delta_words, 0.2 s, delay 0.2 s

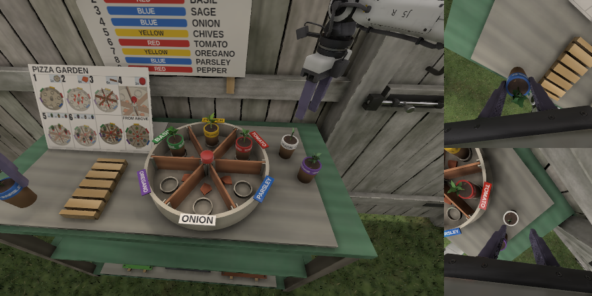R 261 321 468, 0 100 0, 81 0 59, 56. L -544 400 246, 8 99 -11, 80 0 60, 53. Base. Head -5 46. Camera 524, 0 72 69, 100 0 0

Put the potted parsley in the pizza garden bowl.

R right 0 L right 79 up 53 away 6 tipaway 0 close 10
